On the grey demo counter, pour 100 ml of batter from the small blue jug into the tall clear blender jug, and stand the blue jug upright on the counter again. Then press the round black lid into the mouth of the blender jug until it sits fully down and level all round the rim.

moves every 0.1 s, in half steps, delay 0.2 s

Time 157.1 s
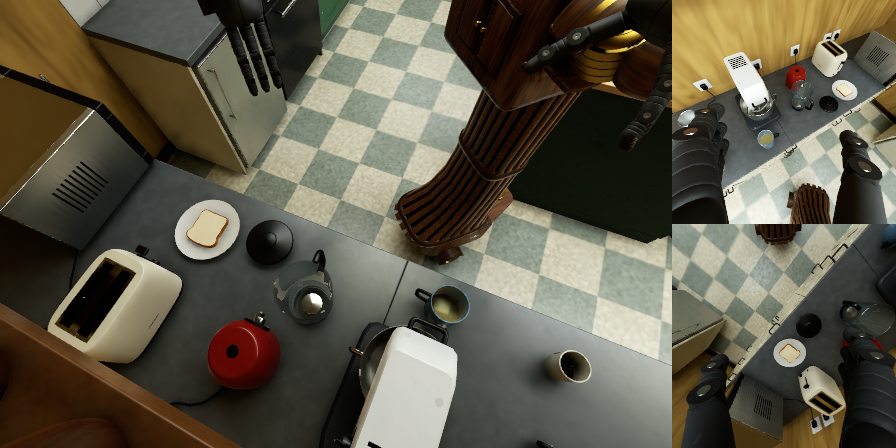C565 R454612386500600500536500407126t500425645i523574647m500574647r477574647e514583440 L572586328437566458447504585126t500576645i523426647m500426647r477426647e666597312

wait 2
L499504503503502496500
L497510504507506492500
R501498502 L496516505510512485500
L495520507515516481500
L494524510520520478500
L494526515525524475500
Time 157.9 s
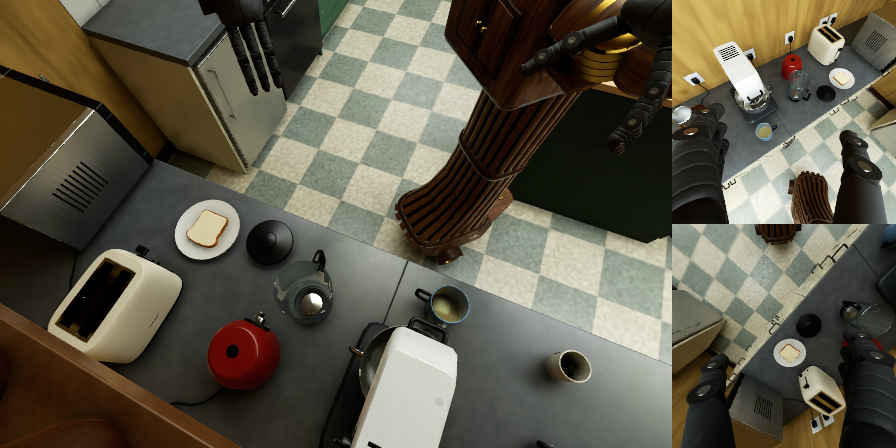C565 R454612386500600500536500407126t500425645i523574647m500574647r477574647e514583440 L571589329441573466453503588126t500576645i523426647m500426647r477426647e665597312

L493526517529528473500
L495524521532532476500
L496518523538534477500
L493512520540534478500
L493506520543534483500
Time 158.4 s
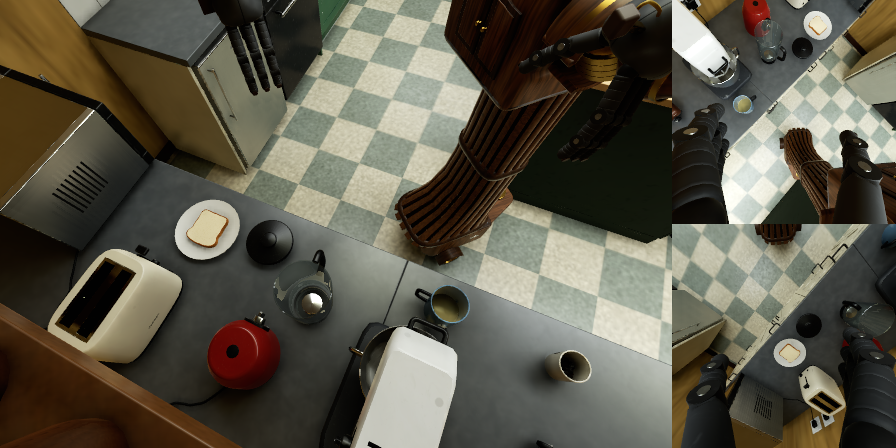C565 R454612386500600500536500407126t500425645i523574647m500574647r477574647e514583440 L570596335456590503477486596126t500576645i523426647m500426647r477426647e661594310

L494498519546534488500
L492490514546534493500
L488484507546530497500
L485480501547524502500
L482476496544520506500
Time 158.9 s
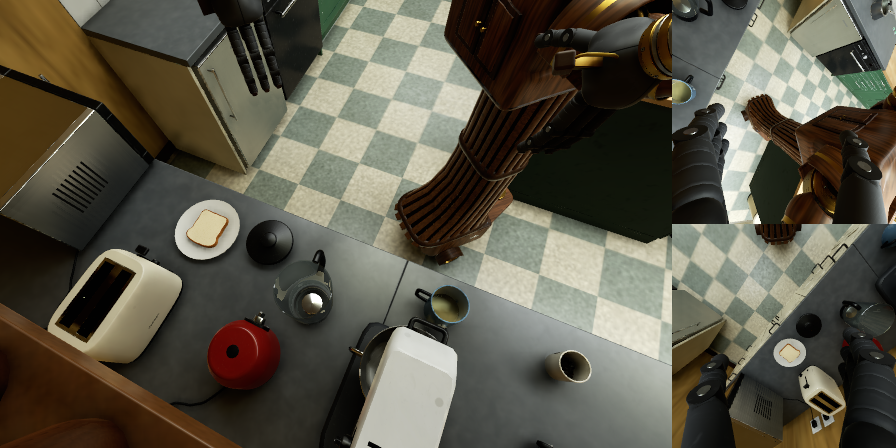C565 R454612386500600500536500407126t500425645i523574647m500574647r477574647e514583440 L568596340477582552504447585126t500576645i523426647m500426647r477426647e657591309

L481474490542516509500
L483476486538510511500
L484478484534506511500
L485482481528506510500
L486486483523504508500
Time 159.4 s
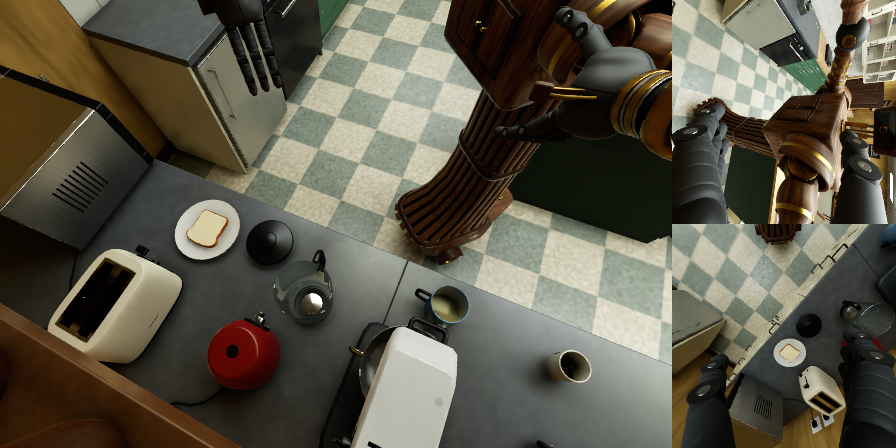C565 R454612386500600500536500407126t500425645i523574647m500574647r477574647e514583440 L564589339483556581519421558126t500576645i523426647m500426647r477426647e652590307

L489488488517500507500
L492490493510500506500
L496496497504500503500
hold
hold
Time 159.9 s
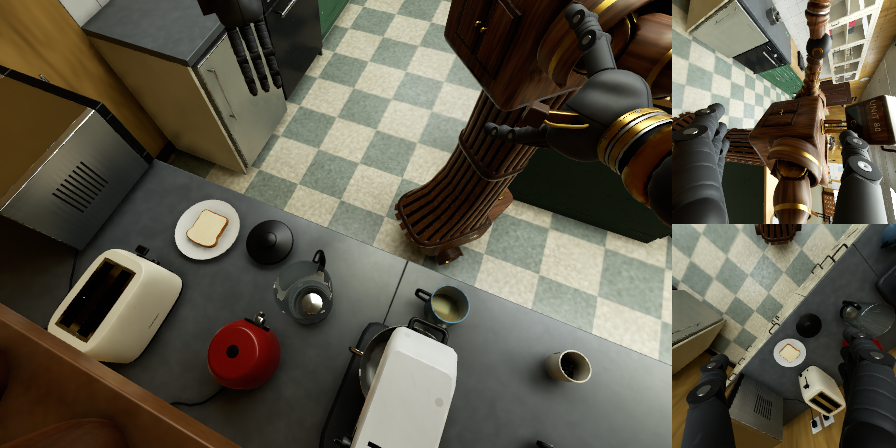C565 R454612386500600500536500407126t500425645i523574647m500574647r477574647e514583440 L560585335482537591528413541126t500576645i523426647m500426647r477426647e649589306

hold
hold
L503500501510504501500t500495500i500505500m500505500r500505500
L507502501520508503500
L509504500527512503500t500495500i500505500m500505500r500505500
L510506497534516504500t500497501i500501500m500501500r500501500
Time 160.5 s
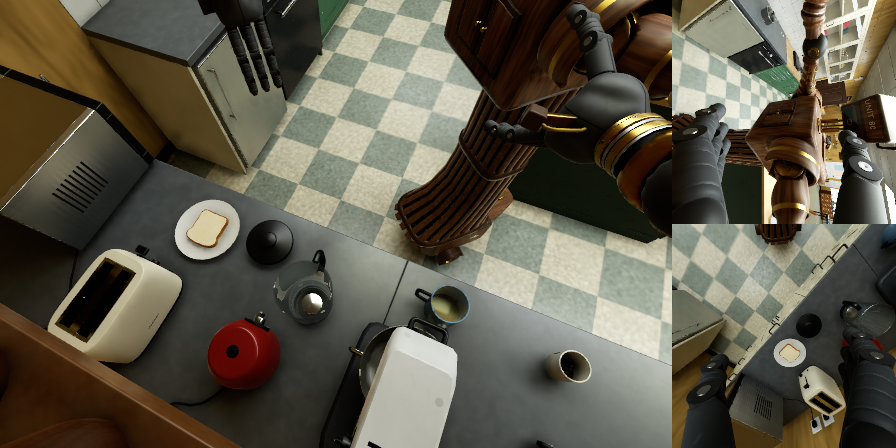C565 R454612386500600500536500407126t500425645i523574647m500574647r477574647e514583440 L560585335483532593529411535126t500573645i523429647m500429647r477429647e649591305

L511508494540518506500t500490503i500505502m500505502r500505502e474588482
L512508493541520505500t500498500i500501500m500501500r500501500e473592485
L514508492541522505500t500493502i500504501m500504501r500504501e473588492
L514510492542522507500t500490502i500506501m500506501r500506501e470592496
L515512490541522507500t500504498i500498499m500498499r500498499
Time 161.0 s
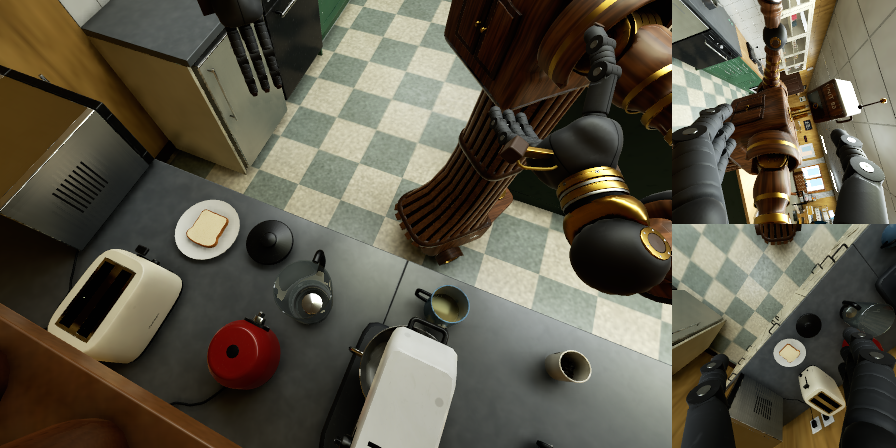C565 R454612385500600500536500407126t500425645i523574647m500574647r477574647e514583440 L564586333499497600535406498114t500566647i523434648m500434648r477434648e643612301

L513514486540524506500
L512518484540524506500
R500500500 L511520483539524508500
L511520483536524508500
L508518486531520506500
